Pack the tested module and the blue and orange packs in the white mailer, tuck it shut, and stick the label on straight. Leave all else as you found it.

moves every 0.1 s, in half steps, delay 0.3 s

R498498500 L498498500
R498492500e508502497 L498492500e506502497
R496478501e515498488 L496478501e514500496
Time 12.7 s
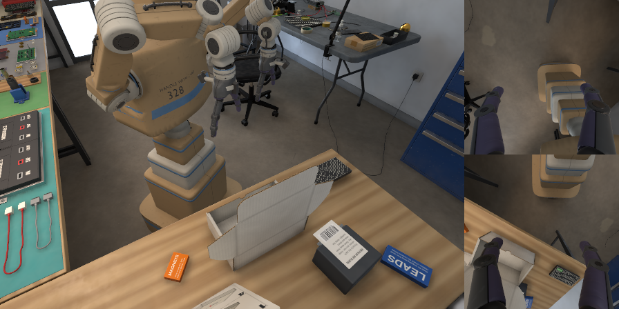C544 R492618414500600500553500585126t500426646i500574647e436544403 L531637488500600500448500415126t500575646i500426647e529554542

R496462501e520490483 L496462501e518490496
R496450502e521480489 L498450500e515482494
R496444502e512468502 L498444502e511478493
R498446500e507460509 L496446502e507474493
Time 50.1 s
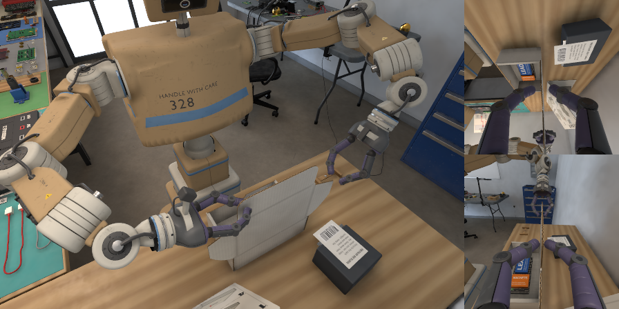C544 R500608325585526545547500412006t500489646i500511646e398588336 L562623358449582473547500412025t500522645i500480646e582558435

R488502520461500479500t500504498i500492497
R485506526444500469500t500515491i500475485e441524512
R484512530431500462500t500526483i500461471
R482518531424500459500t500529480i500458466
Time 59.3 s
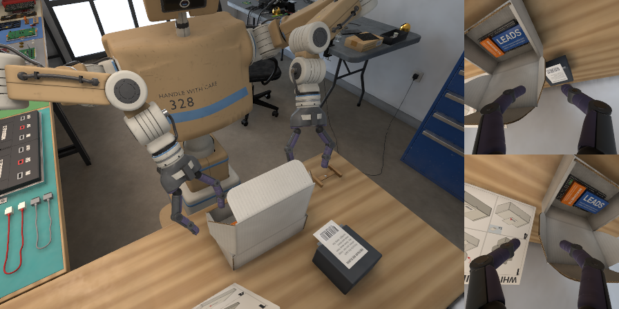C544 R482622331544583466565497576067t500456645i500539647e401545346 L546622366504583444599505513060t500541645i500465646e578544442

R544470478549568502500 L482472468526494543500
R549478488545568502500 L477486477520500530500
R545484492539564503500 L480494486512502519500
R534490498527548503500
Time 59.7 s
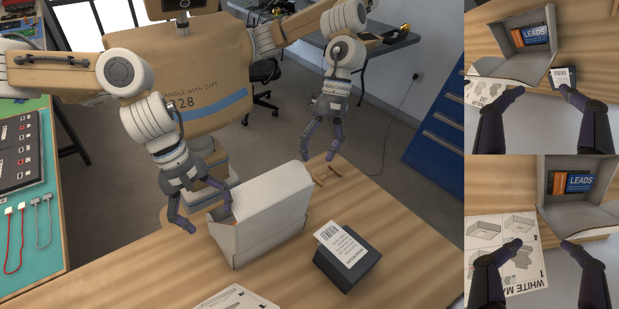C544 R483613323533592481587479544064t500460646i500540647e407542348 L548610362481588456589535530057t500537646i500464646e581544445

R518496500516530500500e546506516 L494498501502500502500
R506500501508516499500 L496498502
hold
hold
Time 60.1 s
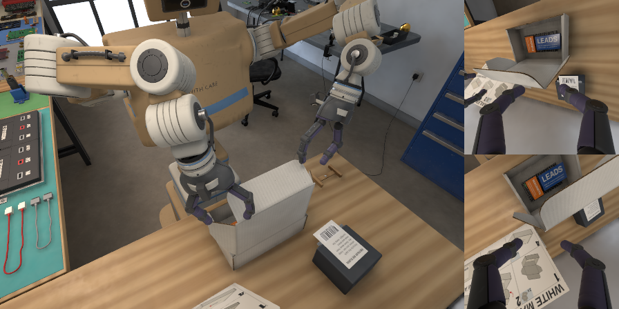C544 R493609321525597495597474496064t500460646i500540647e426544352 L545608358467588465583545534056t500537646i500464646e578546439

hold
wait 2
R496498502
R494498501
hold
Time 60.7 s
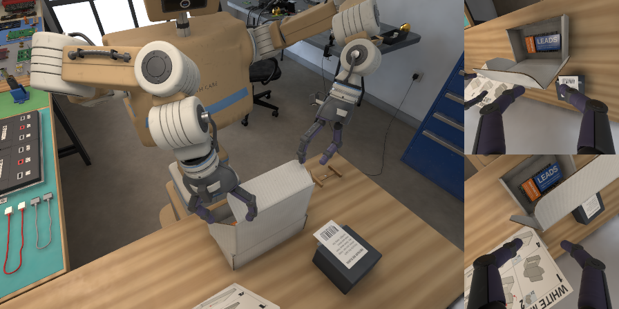C544 R494610321525597497596474488064t500460646i500540647e428544353 L545609358467588466583544534056t500537646i500464646e578546439

hold
hold
R497506504 L497504504
R495514507 L497512504
R493524509 L495524507498498500500
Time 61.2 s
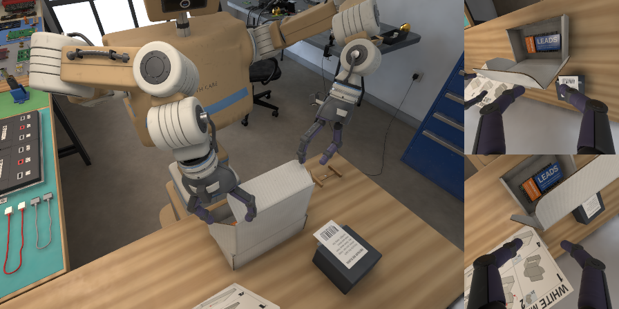C544 R493610320525597497596474488064t500460646i500540647e428544353 L545609358467588466583544534056t500537646i500464646e578546439

R493534511500500498500 L493534509
R493538511 L493536509
R495534511 L493534505
R502528512 L488530502
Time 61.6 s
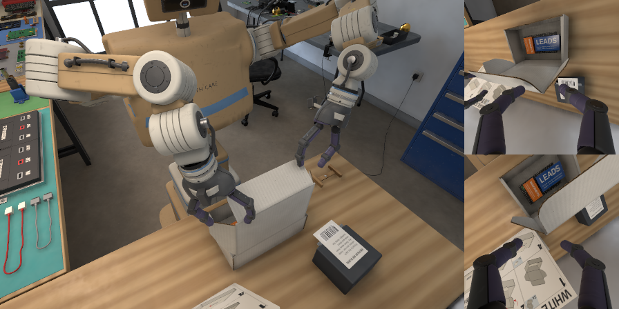C544 R493614321525597497596474488064t500460646i500540647e426545351 L544613359467588465583545534056t500537646i500464646e579548439

R510524515 L484524498
R516518518 L477520493
R519512520 L472516487e483502474
R521508522 L470512486
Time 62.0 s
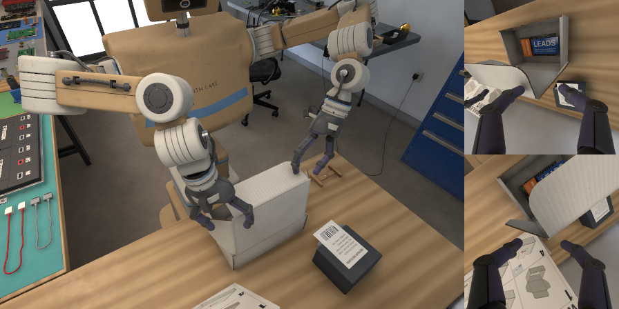C544 R493621323526596497596474488064t500460646i500540647e424549348 L542620359467587465582545534057t500537646i500464646e582552439

R521506522 L470508488i500501501
R515504520499500496500 L473508493500500498500
R505504520497500494500 L476510501499502496500
R495504521497498490500 L477512509499504494500
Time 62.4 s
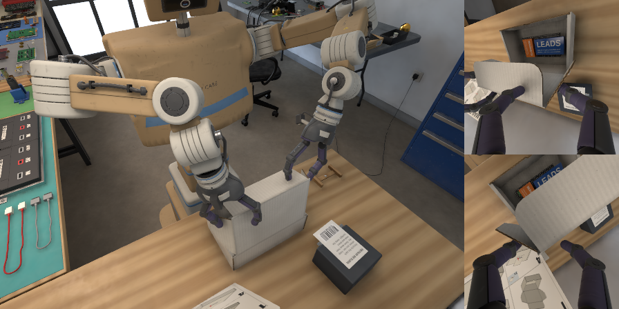C544 R498624327526597497596474488065t500459646i500540647e427551348 L537622357467587464582545534057t500537646i500464646e580553435

R489504524494496487500 L478512517497506492500t500498500
R483506526494494485500 L481516523497508490500i500501501
R481508529494492485500t500502500 L479518527496510488500
R480510531494492483500 L479522527496508486500i500502501
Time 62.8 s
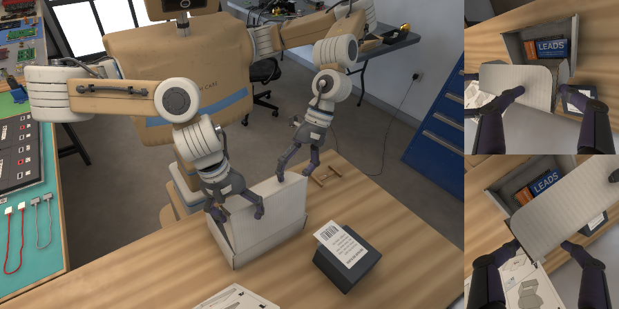C544 R499626331530595495595469490065t500458646i500540647e425552347 L533624358468588464584544532058t500538646i500464646e578553433

R480512531492490483500e450516484 L479524527494508487500t500495499i500508499
R481514529492490483500t500502500e454514488 L481526527494508487500t500494499i500510499
R483516528494488483500 L483528526496506486500
R483520528494488485500t500502500 L483530524496506486500
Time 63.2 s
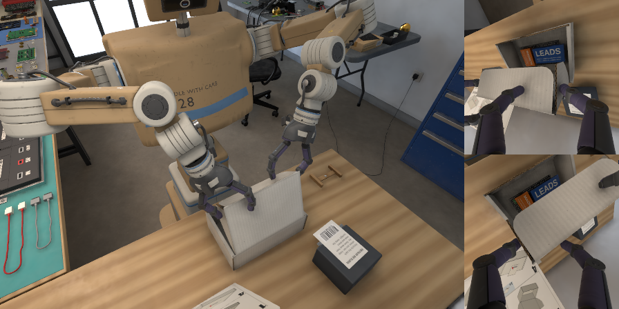C544 R495628337542590491591458497065t500459646i500540647e414555342 L530628363473589462589538525058t500538646i500463647e579552434

R483522526494488485500 L485534522496506484500t500494500
R483522526494486487500 L486534520496504484500t500493500i500510499
R483524524492484487500t500502500 L486534518494504485500
R487524522493484489500t500502500 L488532516494502487500t500496500i500505500
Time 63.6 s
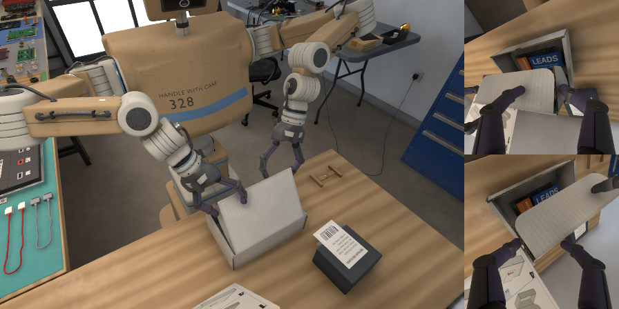C544 R492632343553584490585448508065t500459646i500540647e404559340 L527634369479589460593530518054t500536646i500465646e578553433

R487526522493484489500i500499500 L490532515494502487500t500498499i500503500e474502473
R488526520493484491500 L492532513494502487500i500501500
R490526517495484493500 L491530511494502487500i500500501
R492524515493484495500 L493528511496502486500t500499500i500499500
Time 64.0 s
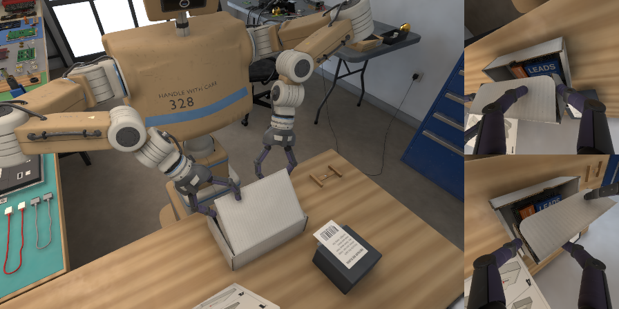C544 R489637347561579492578441520065t500459646i500541647e397566338 L524641373487589457597521514048t500534646i500469646e575554429

R494522513494484497500i500498500 L493526509496502484500t500499500
R496520513492484503500 L495522509498502482500i500499500
R498516512493484511500 L495514509500502482500t500499500
R499512510492484517500i500497500 L498500516504500485500
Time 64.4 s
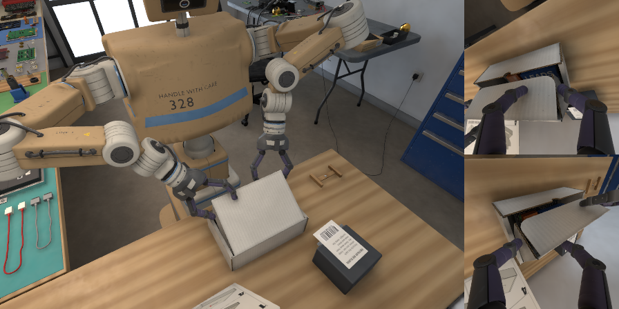C544 R488642350565576495573439531065t500459646i500541647e392574337 L523647374493589454598514512049t500535646i500469646e570555423

R499508508490486519500 L501486524511500493500
R501504506490488519500 L506474531519500504500
R501504504492492517500i500496500 L511466535524500511500t500501500i500497500
R500502502496494513500 L512472529522500511500
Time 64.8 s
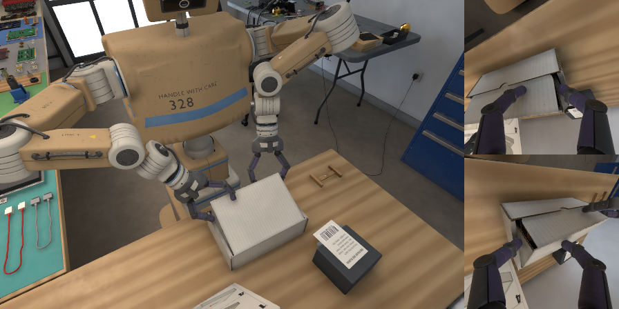C544 R487647352560580499572446543066t500459646i500542647e394574337 L522650377504590456599501510053t500536646i500467646e561554417

R498500500497498506500t500499500 L508480517515500508500
L503488508
Ri500496499 L499494504502500502500
hold
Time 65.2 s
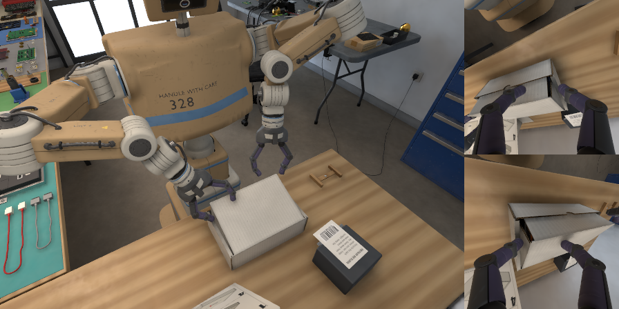C544 R487647352552585499575455549064t500461646i500541647e401570337 L524645383498595469599506511055t500536646i500465646e567550424

R500498502i500495499
R500498502498500502500 L502496504t500494500i500505500
R501500504497498508500i500495500 L511490507504500501500t500496500
R502502504492496515500e543474507 L522482511507498505500t500485497i500521496
R505506507485494526500 L538478511505488511500t500495500i500504500
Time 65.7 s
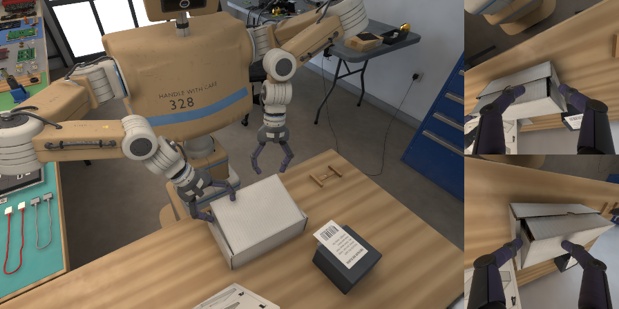C544 R487648352552586498575456550065t500460646i500541646e402570337 L524644384497596471599507511056t500537646i500464646e568550425

R509506509480492535500 L552478510500476518500t500496501i500503501
R509508509477490539500 L558492495489460524500t500491498i500512497e560524561
R507508507477488537500i500498501 L554508477479448527500t500499500i500500501
R505510505476488535500i500500501 L546520464472442532500i500498501
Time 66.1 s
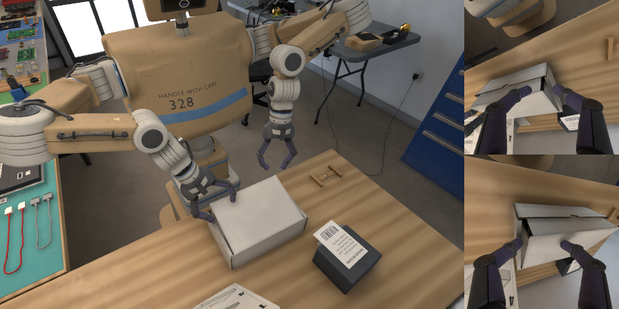C544 R487648353543590495577467554063t500460646i500539646e410565339 L529642385494596474598511515031t500525645i500478645e574549430

R502510504478488531500i500501501 L539524457468440534500
R501508504479488525500i500501501 L537524455465442539500
R498506502482490518500i500501500 L535518457465448541500
R498504502488494514500i500502500 L535514461463452543500e537590568
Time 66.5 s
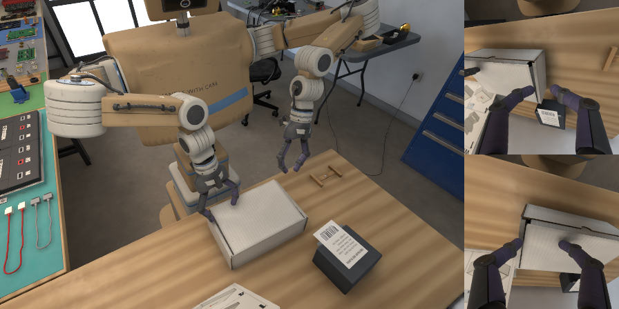C544 R488651354518597482577497563061t500460646i500537646e432558347 L540643381486590458583533544029t500524645i500478646e587557443

R498500500 L537514461462454547500e527592571
R496490501496498502500i500502500e508488513 L544516462462460551500e515592569
R496478499500498502500i500503501e500474512 L547516460460466553500e507588554
R503458496504488501500i500502500 L547516460460474551500e496582529
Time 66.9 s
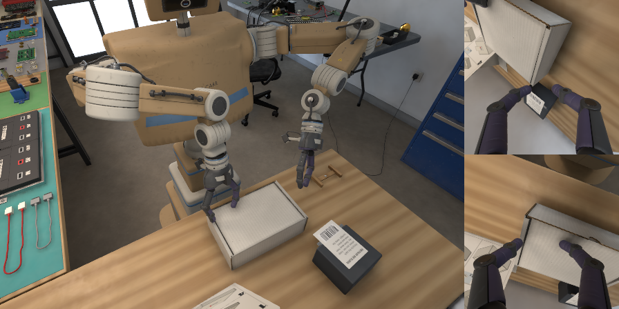C544 R488652354505596471572517568062t500460646i500538646e444558354 L548647371483572432547566559034t500525646i500475647e596575455

R511444489510474499500i500501500 L541516460461480545500e488576504
R521442475516456498500 L530516464469488538500
R530450468520440495500 L515510472477494527500
R536456465519428492500 L504504483486496514500
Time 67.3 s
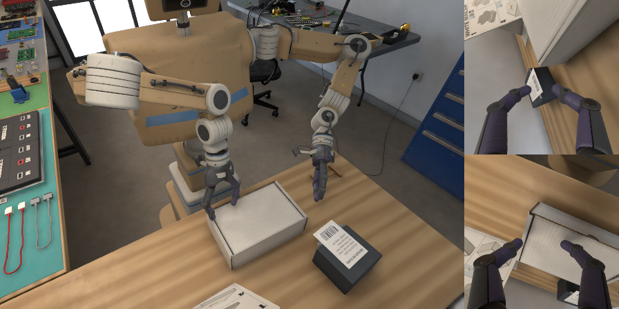C544 R489648353505596471568518571064t500460646i500540647e443553356 L558651361481545413503589545034t500525646i500475647e598592465

R538462465517422488500 L497500494493498505500
R536462467512422482500
R534462467509422479500
R530464468505428477500e493504495
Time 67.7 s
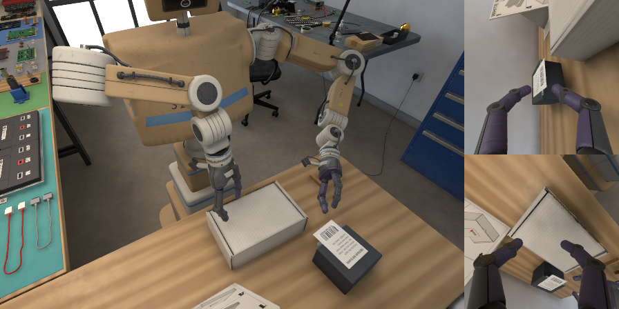C544 R495637347516598488534506594064t500460646i500540647e433549352 L563653355479526406481594530034t500525646i500475647e595602464

R528466468503436477500
R523472475502452482500
R516480482500470488500
R507490491499486494500
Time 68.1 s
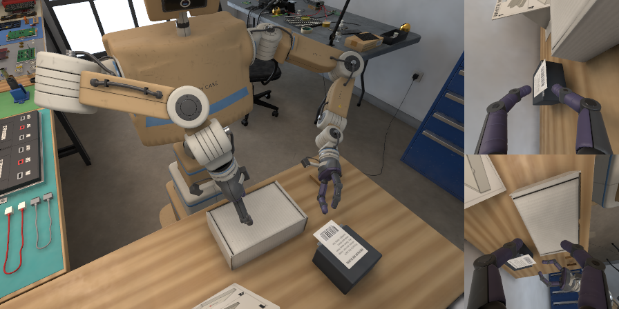C544 R504630341530595509479497598064t500460646i500540647e428549349 L563653355479525405481594529034t500525646i500475647e595603463

hold
R496498502
hold
hold
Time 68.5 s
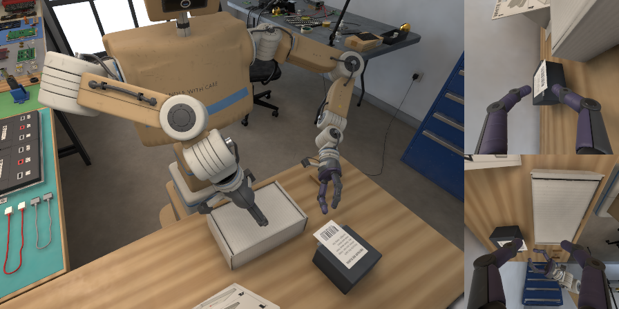C544 R508626336535592518455500589064t500460646i500540647e430550350 L563653355479525405481594528034t500525646i500475647e595603464

hold
L498496500
L498496498
hold
L496496501
hold
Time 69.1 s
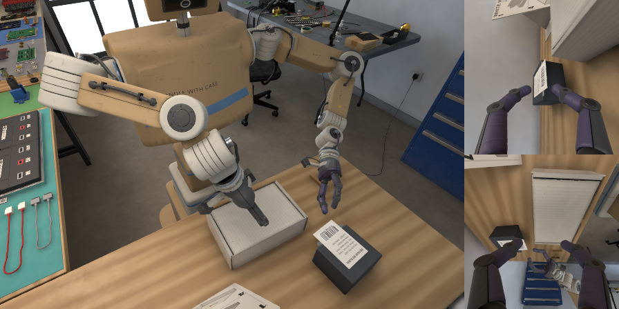C544 R508626336536592518455500589064t500460646i500540647e430550350 L563653355479525405481594529034t500525646i500475647e595603463

hold
Rt500512500i500488500 L495500495t500496500i500505500
L492504487
Rt500512500i500488500 L489508477t500496500i500505500
Rt500512500i500488500 L488510471t500496500i500505500
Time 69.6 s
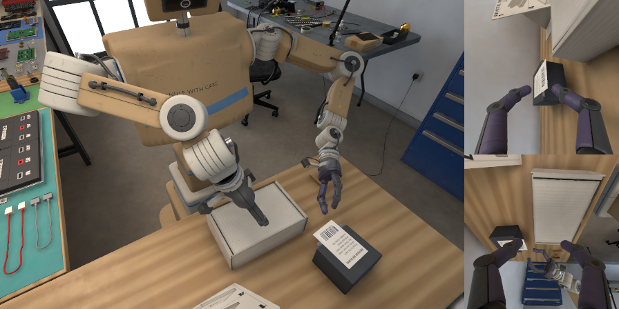C544 R508626337536592518455500589064t500460646i500540647e430550350 L563653354479525405481594528034t500525646i500475647e595603463

Rt500513500i500487500 L488510467t500496500i500505500
Rt500502500i500494500 L488510467500500500500t500496501i500505500
Rt500509497i500486496 L490504471t500496501i500505500
Rt500503500i500495500 L493498477t500496500i500505500
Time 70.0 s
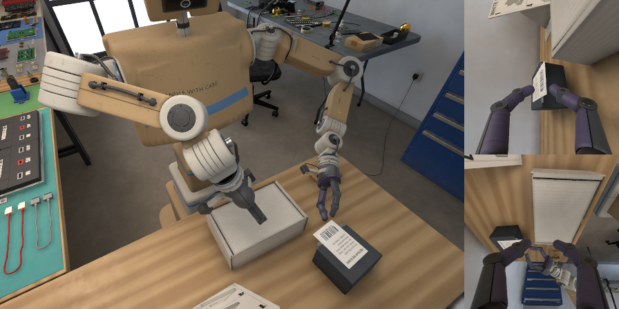C544 R508626336536592518455500589032t500477646i500525647e430550350 L561655349479524405481594528022t500520646i500481647e594605459

Rt500512497i500485495 L496494484t500494500i500505500
Rt500519492i500474487 L497490492t500494500i500505500
Rt500498501i500503501 L496490499t500495500i500505500
L496490502t500494500i500505500
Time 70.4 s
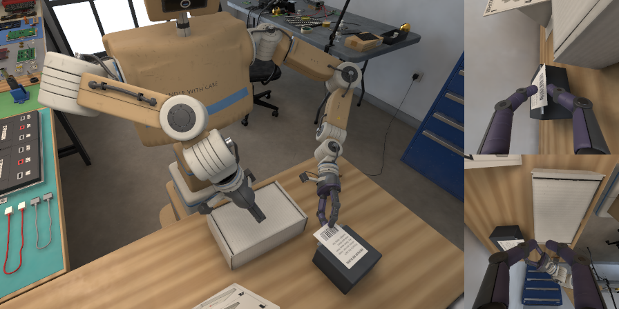C544 R508626336536592518455500589013t500485645i500514646e430550350 L560657343479524405481594528012t500515646i500487647e591608453

Lt500494500i500506500
L498492502t500492497i500512495
L496490502498500500500t500481489i500528483
L493482505496500499500t500471479i500541467e502492498
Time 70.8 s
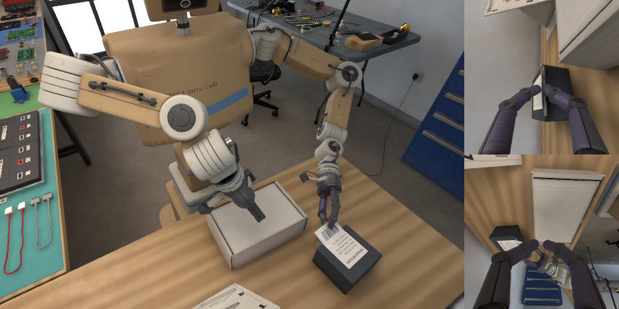C544 R508626337536592518455500589010t500486646i500512645e430550350 L560655342479524405481594528000t500508646i500492647e591607452

L490468513493500495500t500470478i500542465
L486452518489500491500t500471479i500542465
L478444519487500490500t500471480
L466442520485502490500
